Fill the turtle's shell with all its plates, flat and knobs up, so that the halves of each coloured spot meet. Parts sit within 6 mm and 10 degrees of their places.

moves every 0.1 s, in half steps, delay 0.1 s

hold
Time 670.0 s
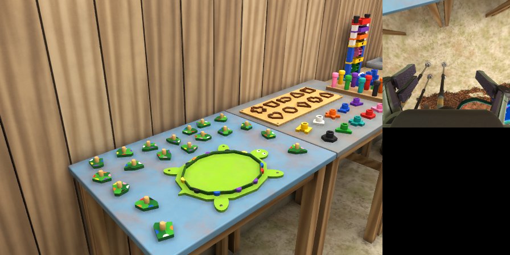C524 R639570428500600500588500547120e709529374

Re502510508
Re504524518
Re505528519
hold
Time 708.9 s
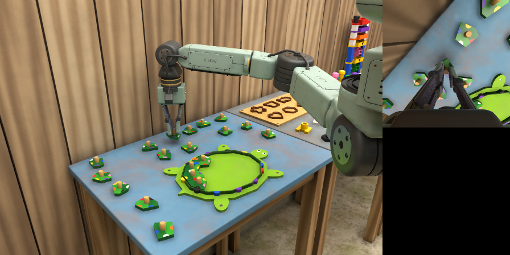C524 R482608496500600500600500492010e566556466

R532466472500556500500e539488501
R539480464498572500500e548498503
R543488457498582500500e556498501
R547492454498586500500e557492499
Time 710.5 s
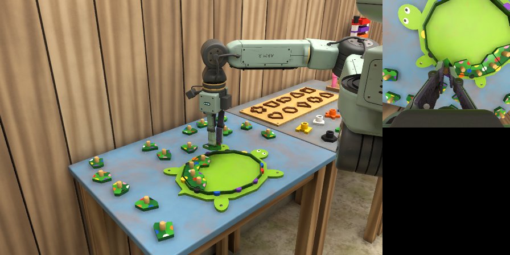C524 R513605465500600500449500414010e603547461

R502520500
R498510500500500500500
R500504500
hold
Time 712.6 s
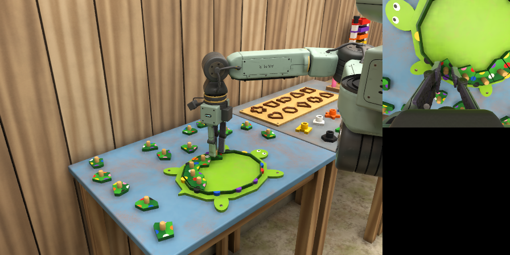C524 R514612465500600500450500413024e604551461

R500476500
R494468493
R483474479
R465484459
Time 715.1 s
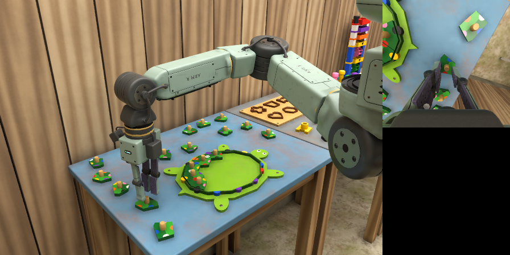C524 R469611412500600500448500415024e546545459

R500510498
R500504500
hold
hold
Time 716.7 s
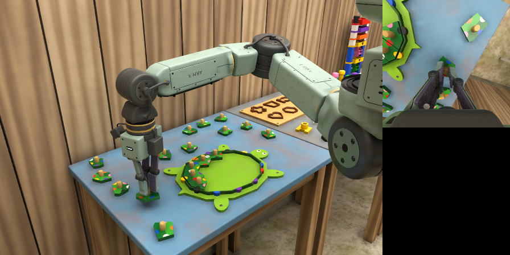C524 R471607414500600500449500414010e548544460

R562468559500474498500
R578480576500468500500
R586490584500464500500
R589496590500462498500e616526513
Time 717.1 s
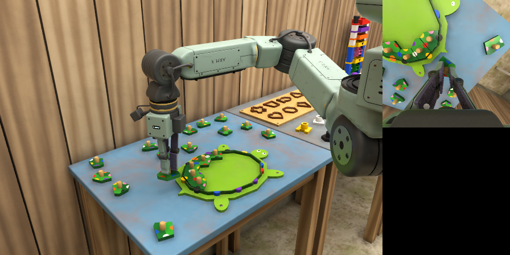C524 R484601427499600500467500406010e564542463

R592498591500460498500e614532505
R591502589500460498500
R591504589502460500500
R591506589502462500500
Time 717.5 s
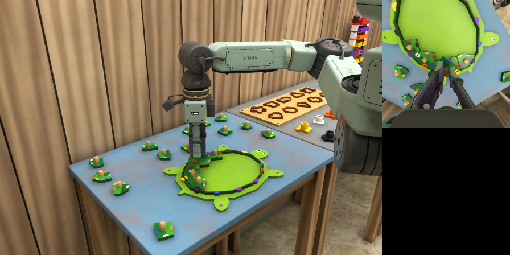C524 R503601445500600499494499400010e588548464

R589508588502462500500
R575508573500468498500
R559510558500474498500
R538518538501482498500
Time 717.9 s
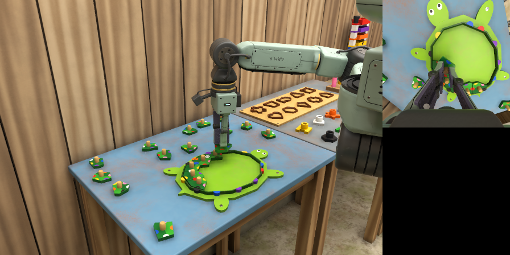C524 R520603462499600499519499402010e609554460

R522526523502490500500
R511526510
R503520503
R500510500
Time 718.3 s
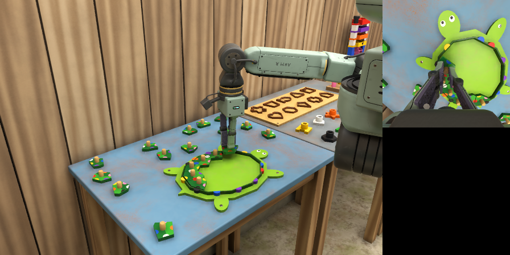C524 R525607466500600500525500403010e614557458

hold
hold
hold
R498502500500502500500
R498504500500506500500
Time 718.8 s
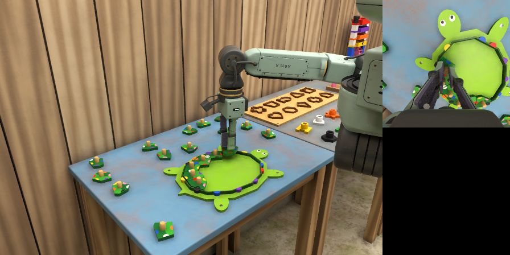C524 R525608466500600500525500403010e614557458

R500510500
R500514500
R500518498
R500516498
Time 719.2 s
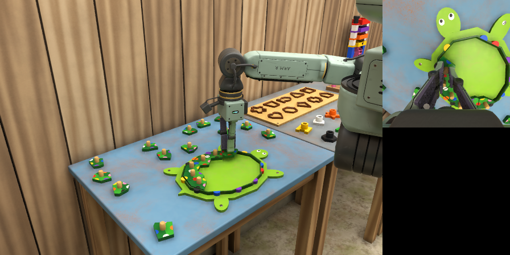C524 R524610466500600500523500403010e614558458

R500510500
hold
hold
R500502500500500500512
hold
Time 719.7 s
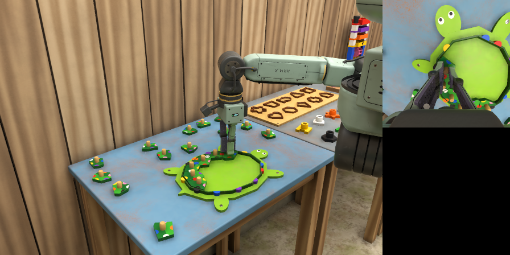C524 R524612466500600500523500403010e614559458

hold
hold
hold
hold
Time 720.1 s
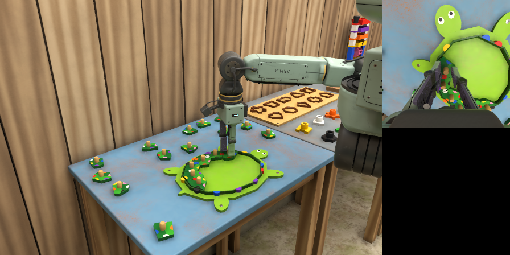C524 R524612466500600500523500403023e614559458

R500490500
R500474500
R496468507500494500500
R490474519500484500500
R478484536500470498500
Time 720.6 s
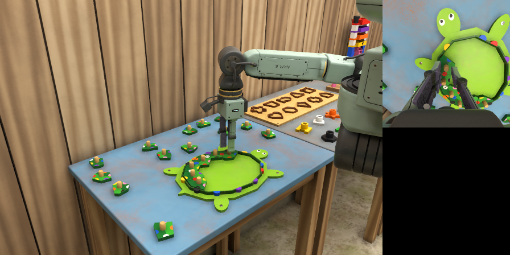C524 R524608467500600500525500403023e613557458

R464488556500452500500
R452492575500434500500
R445496589500422500500
R439496597502416500500
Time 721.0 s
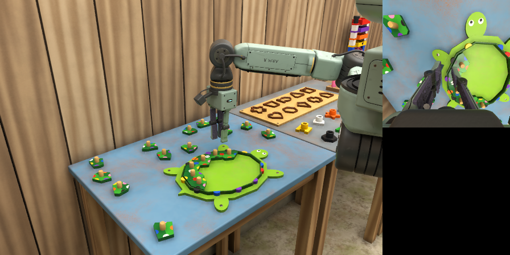C524 R518605477500600499553500415023e606557461

R437500599502414501500
R439502597502414501500
R441506596502414501500
R445508589502422501500
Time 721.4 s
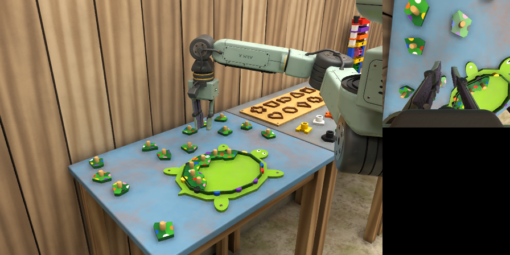C524 R505605497500600499592499461023e589557465

R454508575502436501500
R466508555502452501500
R480508536504470501500
R488510519502484500500
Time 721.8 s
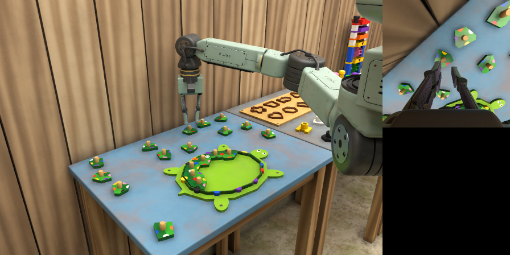C524 R496607512500600499600500507023e572557466

R496512507502494500500
R499510502
R500506500
hold
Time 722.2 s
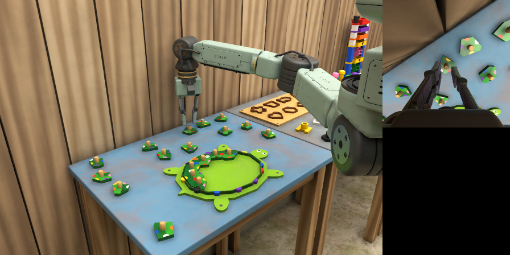C524 R494609515500600500599500514023e569558466

hold
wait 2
R500512500
R500524502
R500528502
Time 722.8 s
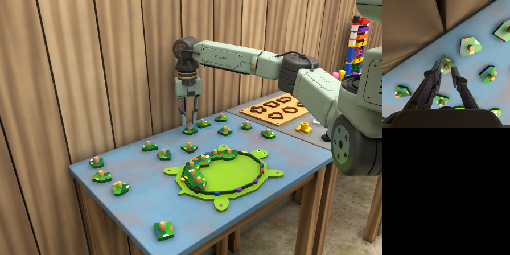C524 R494610515500600500599500514023e570558466

R500520502
R500510500
hold
hold
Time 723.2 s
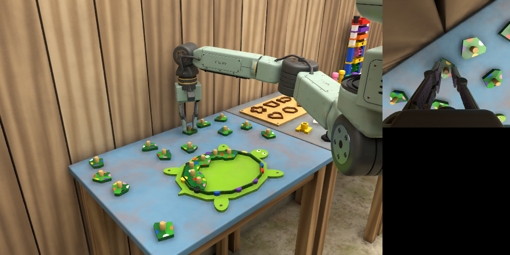C524 R494614515500600500599500514023e570560466

hold
R500500500500500500485
hold
hold
hold
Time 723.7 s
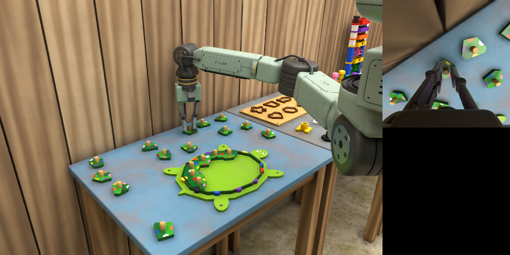C524 R494614515500600500599500514015e570560466

hold
hold
R500498500500500500496
hold
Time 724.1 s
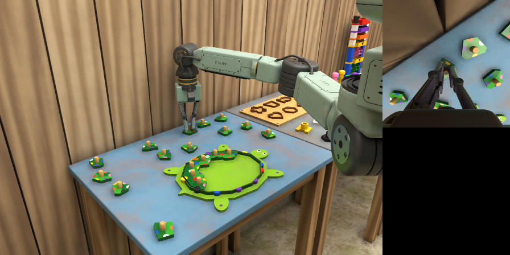C524 R494614515500600500599500514011e570560466

R500492500
R500478500
R506462492
R516452480
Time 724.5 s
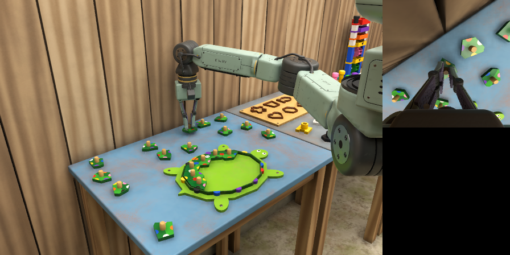C524 R494611515500600500599500514011e570559466

R532454462e551488500
R547464439498502500500
R563476419498504500500
R572486407498504500500
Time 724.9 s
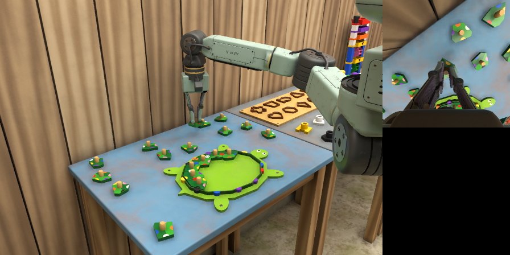C524 R502603506500600501599500513011e580556466

R580494396498504499500e612474477
R582498394498504499500e607474472
R583502394498504499500e599486468
R582506394496504499500e594502465
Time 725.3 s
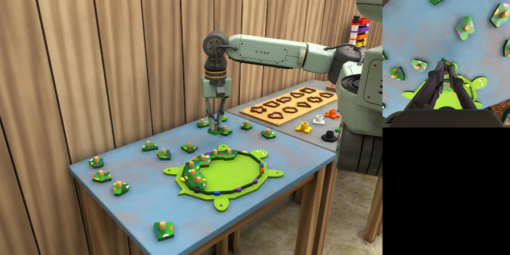C524 R518601485500600502599500510011e602553462

R574510406496504499500
R561508422
R544514442498502499500
R526524463498502499500
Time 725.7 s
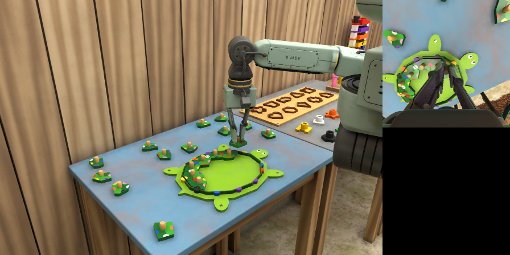C524 R532603466500600501600500508011e620553455

R513530478
R506524492
R502514500
R500506500
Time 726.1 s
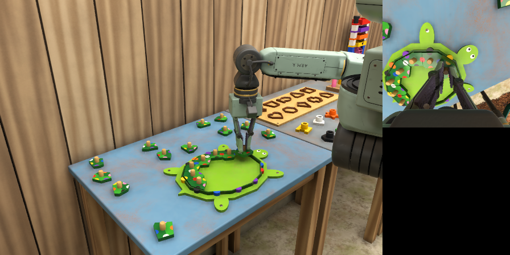C524 R535608463500600500600500508011e624556453

hold
R500500500
hold
R500502500500502500500
R500502500500504500500
R500506500500504500500
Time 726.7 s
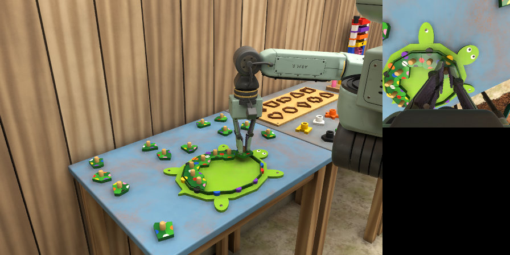C524 R535608463500600500600500507011e624556453

R500512502
R500516500
R500518500
R500514500
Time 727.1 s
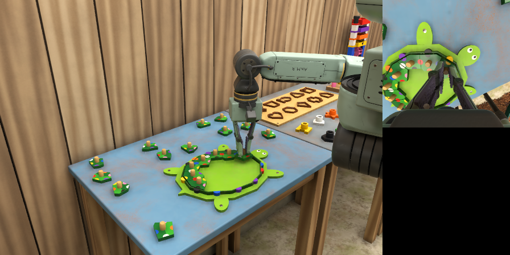C524 R535611463500600500600500505011e624557453

hold
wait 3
R500502500500500500512
hold
hold
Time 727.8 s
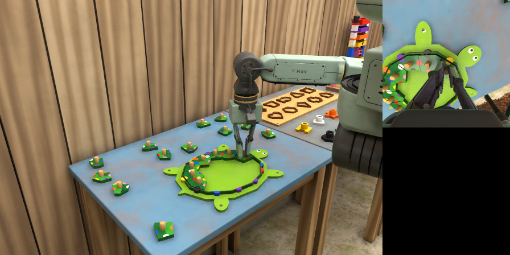C524 R535612463500600500600500505011e624558453

hold
hold
hold
R500490500
R500476500
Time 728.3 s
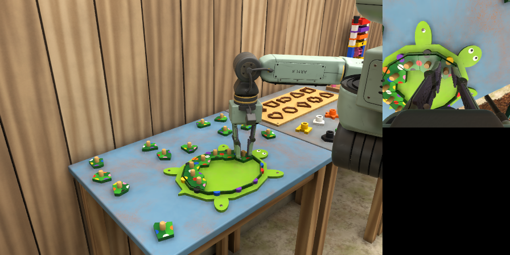C524 R535612463500600500600500505023e624558453

R500468508500502500500
R498472525500506500500
R493482549500510500500
R489488575500516500500
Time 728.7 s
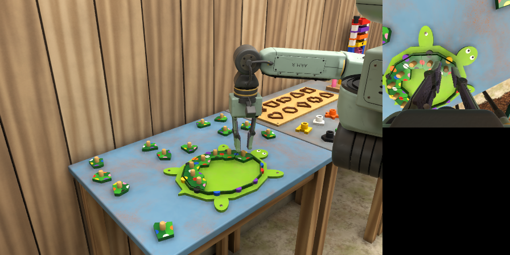C524 R535607465500600500600500503023e623556453

R486492598500522500500
R485492619500526500500
R483494627502528500500
R485496633502530500500
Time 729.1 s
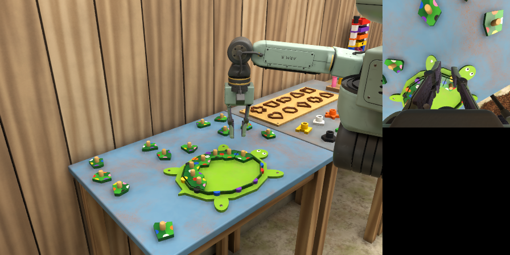C524 R532605484500600499599500489023e617554456

R484500631502530501500
R484502629502528501500
R484506629502528500500
R483508627504528499500
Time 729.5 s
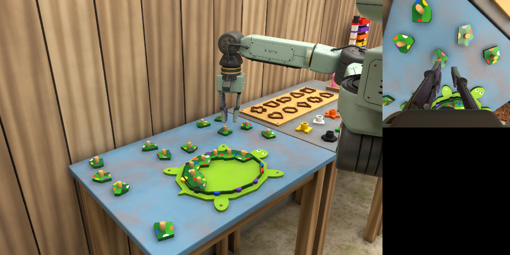C524 R529605511500600498595500469023e604554462

R486508621504528499500
R486508596504522501500
R491508572504516499500
R493510549504510499500
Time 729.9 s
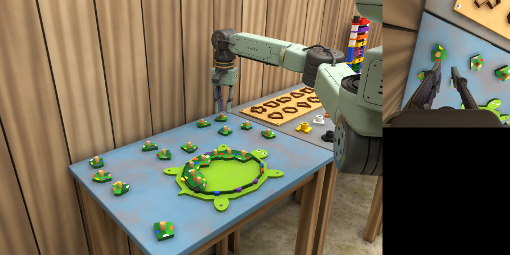C524 R526606534500600498587499452023e583554466

R496510526
R498512511
R501510504
R500506500
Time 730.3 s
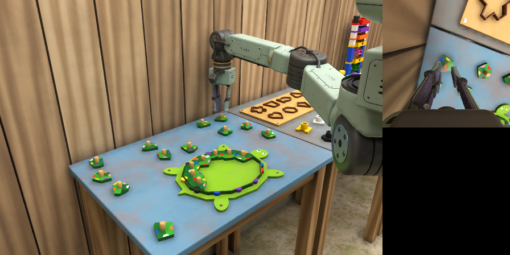C524 R525608541500600500585500448023e575555466

hold
hold
hold
hold
R500514502
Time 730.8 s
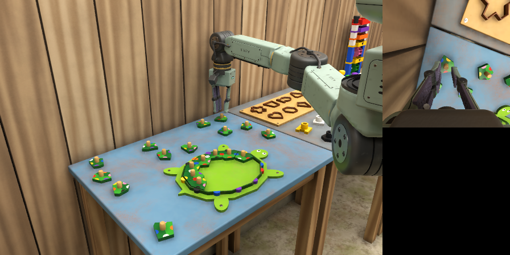C524 R525609541500600500585500448023e575556466

R500526502
R500528500
R500518500
R500508500
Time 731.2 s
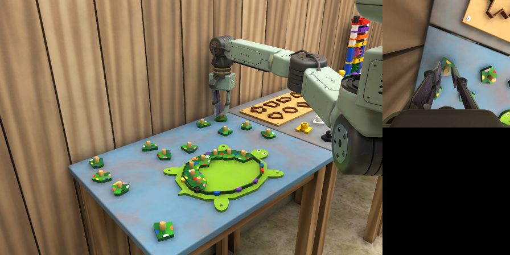C524 R525613541500600500585500448023e576558466

R500504500
hold
hold
R500500500500500500485
hold
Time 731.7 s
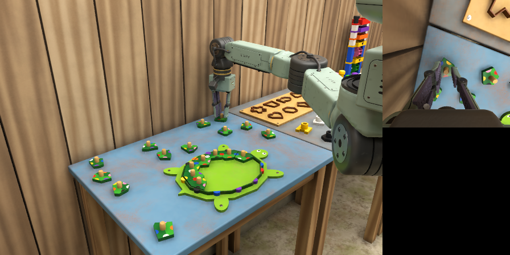C524 R525614541500600500585500448023e576558466

hold
hold
hold
hold
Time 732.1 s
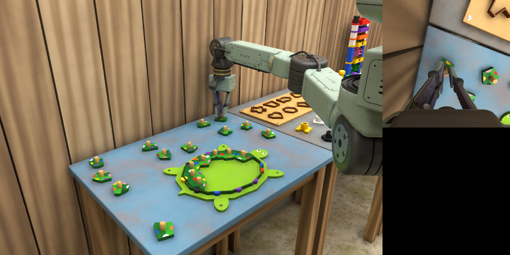C524 R525614541500600500585500448011e576558466

R500498500500500500496
R500486500500500500504
R501470498500502500500
R503454485500512500500
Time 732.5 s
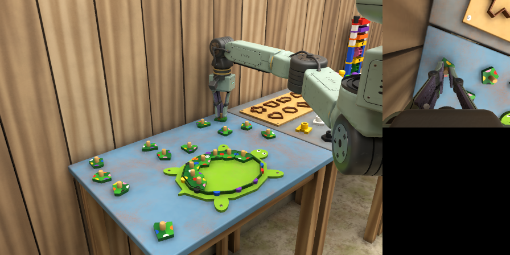C524 R525613541500600500585500448010e576558466

R507448468500524500500
R510456440500544500500
R515468416498560500500
R518480393498576500500
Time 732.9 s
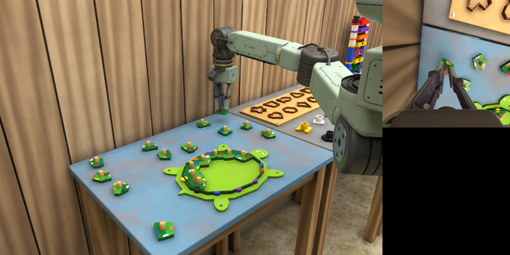C524 R526604535500600501575500434010e584553466

R521488380498586500500
R521492372498592500500e592494474
R521496374497592503500e580496473
R522500376496590501500
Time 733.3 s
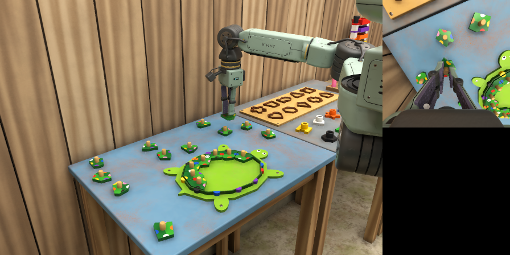C524 R531600508500600502519502402010e609550459

R521500374496592501500
R521502372496592501500
R521506372496592501500
R521508374496592501500
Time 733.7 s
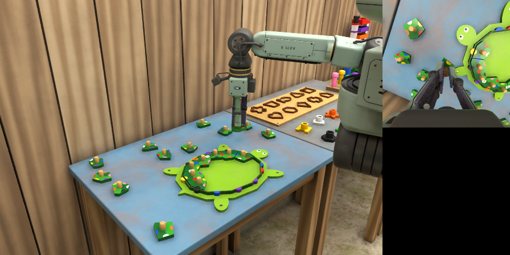C524 R534600486500600501464501407010e619546454

R518508376498590500500
R517510397498574500500
R513512419498558500500
R509520444496542501500
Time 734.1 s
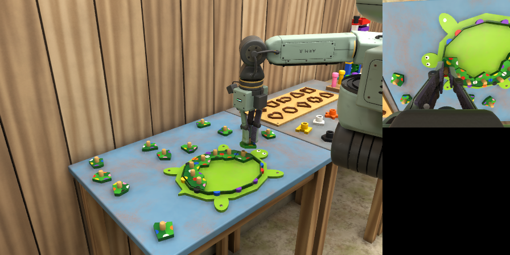C524 R538602461500600501417501444010e628540447

R504526466498526500500
R501526485498512500500
R499520496
hold
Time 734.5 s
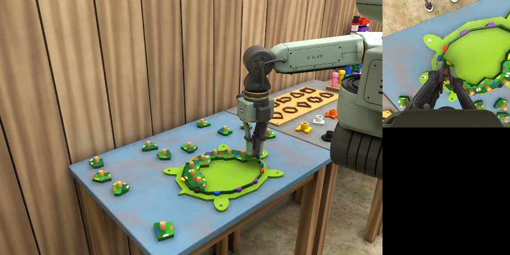C524 R540607453500600500407500463010e630539445

R500504500
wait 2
R500502500500498500500
R500504500500496500500
R500510500
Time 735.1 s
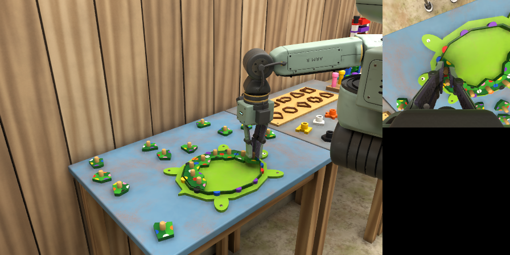C524 R540608453500600500407500463010e630540445

R500514500
R500516500
R500516500
hold
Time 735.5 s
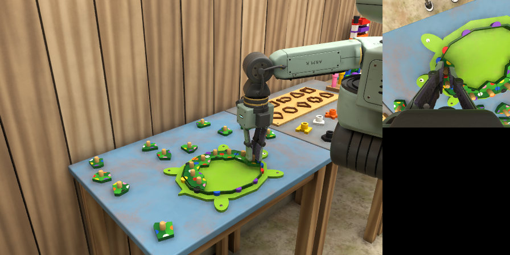C524 R540611453500600500408500461010e630541445

R500504500
hold
hold
R500502500500500500512
hold
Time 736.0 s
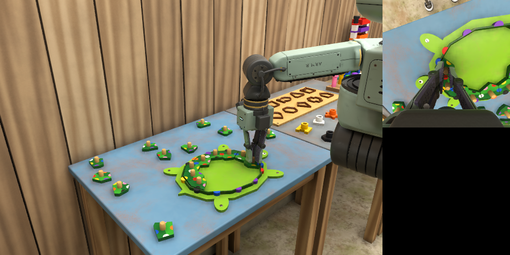C524 R540612453500600500408500461010e630542446

hold
hold
hold
hold
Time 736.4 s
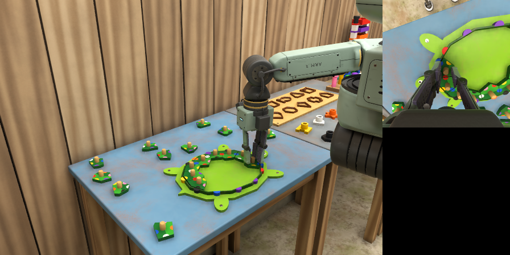C524 R540612453500600500408500461023e629542446

R500490500
R500474500
R504468509
R510474524
R520484549500502500500
